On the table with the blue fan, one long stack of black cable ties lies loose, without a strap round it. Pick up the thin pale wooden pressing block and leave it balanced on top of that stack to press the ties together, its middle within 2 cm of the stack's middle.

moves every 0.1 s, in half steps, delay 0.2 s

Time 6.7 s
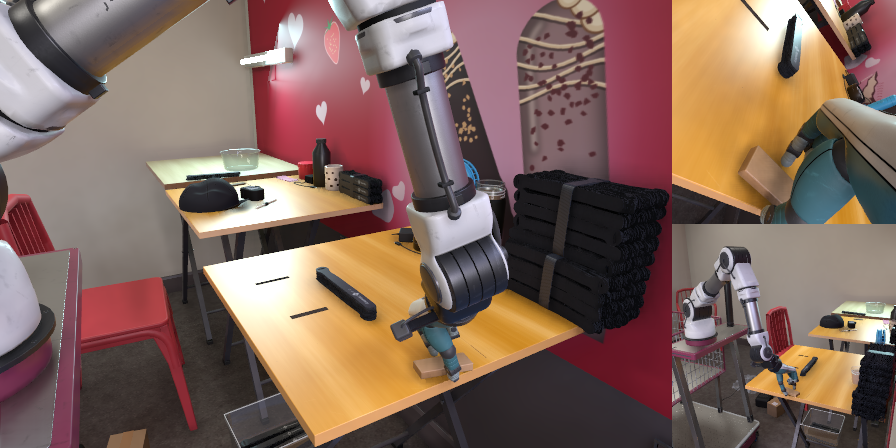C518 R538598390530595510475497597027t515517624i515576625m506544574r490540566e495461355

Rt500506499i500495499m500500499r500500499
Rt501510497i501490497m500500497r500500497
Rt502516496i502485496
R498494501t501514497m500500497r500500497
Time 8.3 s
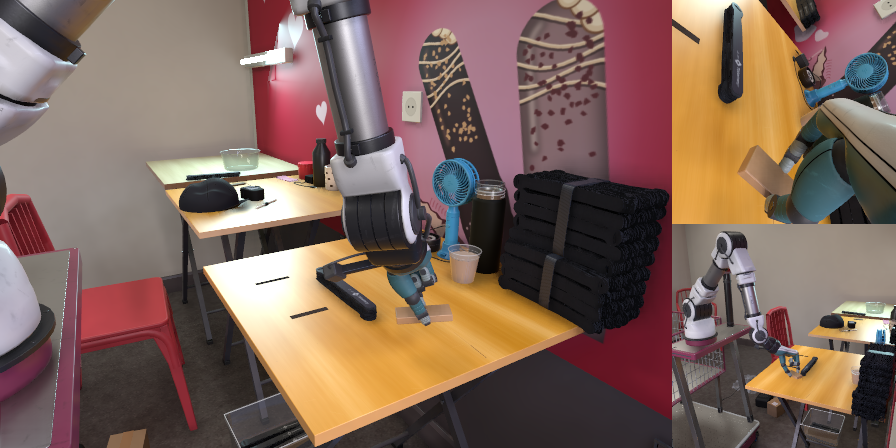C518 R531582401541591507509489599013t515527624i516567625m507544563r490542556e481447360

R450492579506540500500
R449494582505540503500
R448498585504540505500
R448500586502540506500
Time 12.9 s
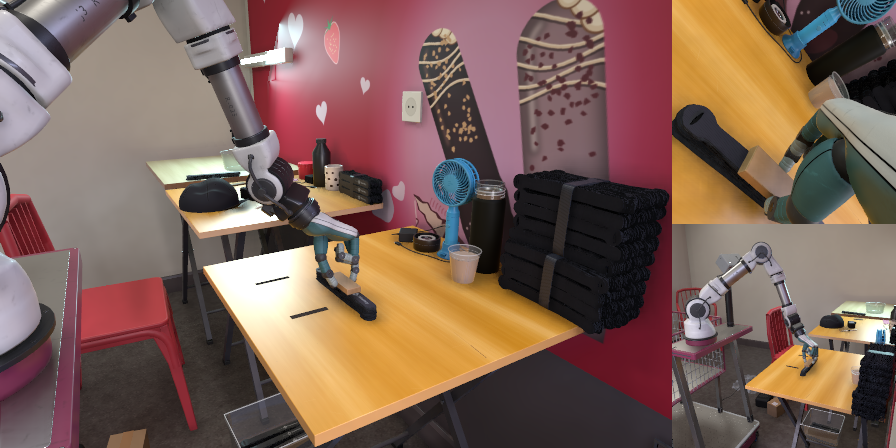C518 R503592449517595473588497547017t515525624i515569625m507545562r490543555e439457419

Ri500505500m500498507r500497507
Rm500499507r500499506
Rm500500505r500500504
Rt501500500r500500503
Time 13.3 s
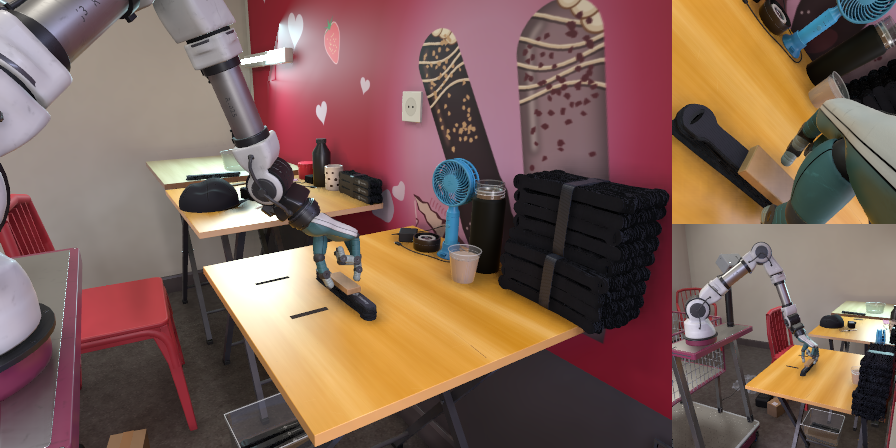C518 R503592449517595473588497547028t514517624i515577625m507543569r490540562e439457419

R498488501m499501502
R498472501
R496450501m500500501
R493432504
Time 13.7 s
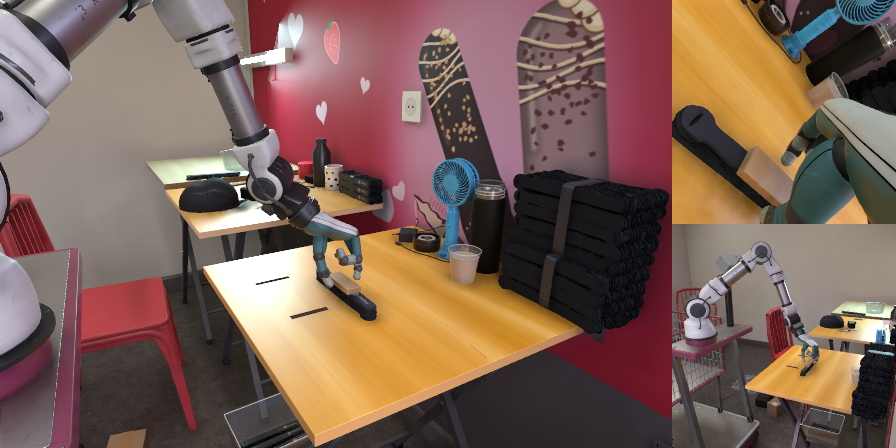C518 R503591449517595473588497547028t515517624i515577625m506543574r490540565e438456419

R491418511
R488412514
R489418516
R488432514
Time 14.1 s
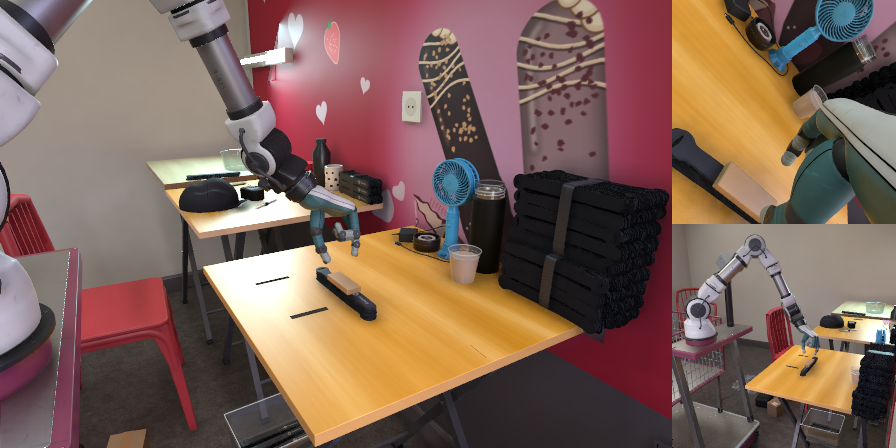C518 R502577451517595474588497547028t515517624i515577625m506543574r490540566e434448413

R491456511
hold
R498494501
hold
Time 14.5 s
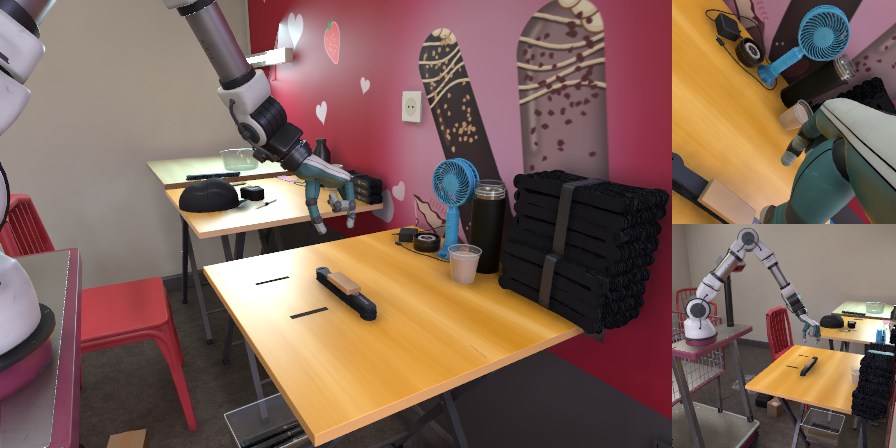C518 R500565454517595474588497547028t515517624i515577625m506543574r490540566e432440405

hold
hold
hold
hold
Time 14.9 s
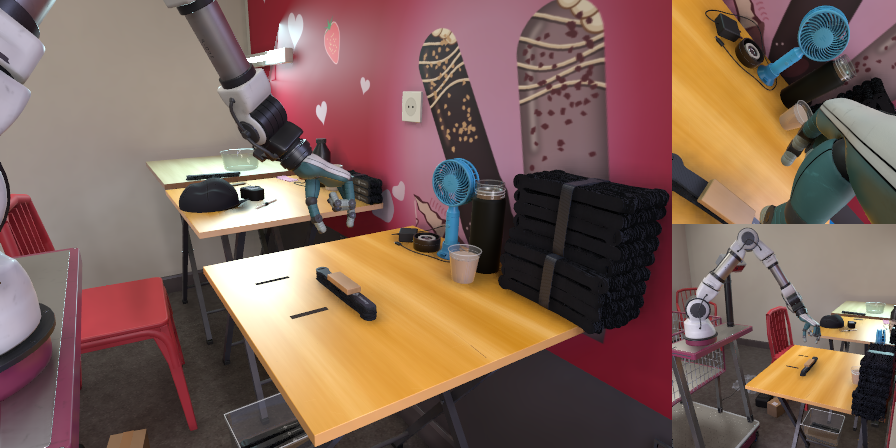C518 R500565454517595473588497547028t515517624i515577625m506543574r490540566e432440405

hold
hold
hold
hold
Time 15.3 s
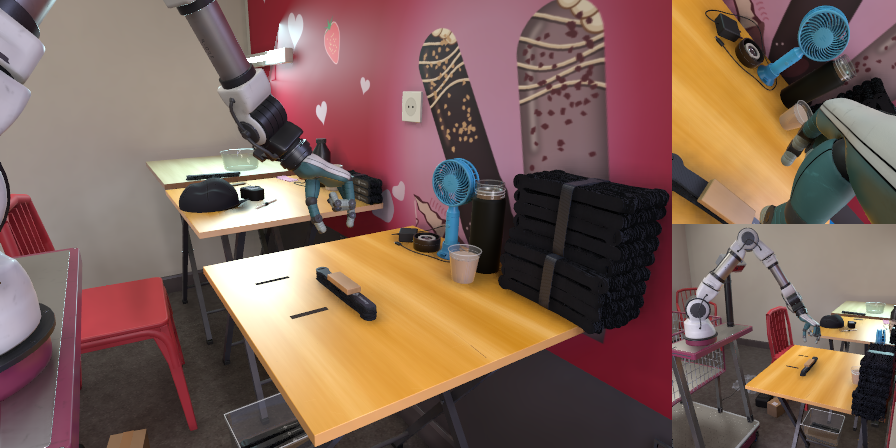C518 R500565454517595473588497547028t515517624i515577625m506543574r490540566e432440405

done
